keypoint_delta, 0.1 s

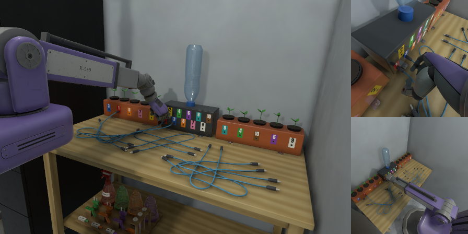R -70 376 1172, -19 86 47, 93 31 -21, 8, tips 16 29 104, 17 69 105, 7 34 80, -9 29 73, -18 31 65. Base. Camera 444, 1 30 96, 100 -5 0

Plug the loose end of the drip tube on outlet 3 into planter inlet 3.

R440496514494504490505504495t501500500i499498500m499501506r500501503l500500505 B500500500
